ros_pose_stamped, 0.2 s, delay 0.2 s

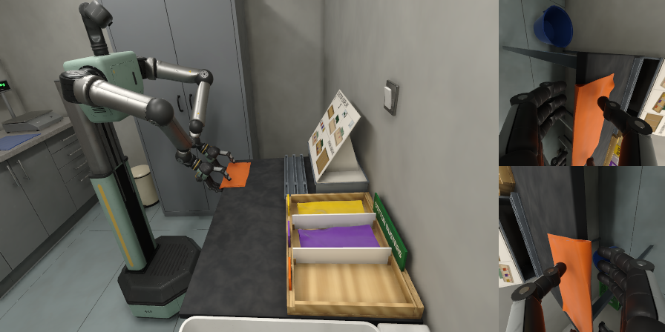R 528 -77 0, 75 1 -66, -66 -1 -75, 48, tips 0 -33 145, 23 32 146, 0 32 147, -23 32 147. L 521 99 4, 75 2 -66, 66 1 75, 48, tips 0 34 145, 23 -32 147, 0 -32 147, -23 -32 147. Base. Camera 877 -1228 682, -16 88 -45, 99 13 -11
right_pose: {position: {x: 0.5283, y: -0.0768, z: -0.0003}, orientation: {x: -0.649, y: 0.641, z: -0.288, w: 0.292}}
right_gripper: {position: 0.0476}
right_thumb: {thumb_x: 0.0000, thumb_y: -0.0333, thumb_z: 0.1450}
right_index: {index_x: 0.0230, index_y: 0.0323, index_z: 0.1465}
right_middle: {middle_x: 0.0000, middle_y: 0.0320, middle_z: 0.1467}
right_ring: {ring_x: -0.0230, ring_y: 0.0318, ring_z: 0.1467}
left_pose: {position: {x: 0.5208, y: 0.0993, z: 0.0036}, orientation: {x: 0.640, y: 0.649, z: 0.294, w: 0.287}}
left_gripper: {position: 0.0475}
left_thumb: {thumb_x: 0.0000, thumb_y: 0.0336, thumb_z: 0.1451}
left_index: {index_x: 0.0230, index_y: -0.0321, index_z: 0.1468}
left_middle: {middle_x: 0.0000, middle_y: -0.0316, middle_z: 0.1467}
left_ring: {ring_x: -0.0230, ring_y: -0.0318, ring_z: 0.1467}
base: {forward: 0.0000, left: 0.0000, turn_left: 0.000}

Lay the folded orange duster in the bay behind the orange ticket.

right_pose: {position: {x: 0.5263, y: -0.0774, z: 0.0057}, orientation: {x: -0.649, y: 0.641, z: -0.288, w: 0.292}}
right_gripper: {position: 0.0336}
right_thumb: {thumb_x: 0.0000, thumb_y: -0.0259, thumb_z: 0.1451}
right_index: {index_x: 0.0230, index_y: 0.0246, index_z: 0.1465}
right_middle: {middle_x: 0.0000, middle_y: 0.0242, middle_z: 0.1468}
right_ring: {ring_x: -0.0230, ring_y: 0.0241, ring_z: 0.1467}
left_pose: {position: {x: 0.5205, y: 0.0992, z: 0.0065}, orientation: {x: 0.640, y: 0.649, z: 0.294, w: 0.286}}
left_gripper: {position: 0.0328}
left_thumb: {thumb_x: 0.0000, thumb_y: 0.0253, thumb_z: 0.1452}
left_index: {index_x: 0.0230, index_y: -0.0243, index_z: 0.1468}
left_middle: {middle_x: 0.0000, middle_y: -0.0238, middle_z: 0.1467}
left_ring: {ring_x: -0.0230, ring_y: -0.0242, ring_z: 0.1467}
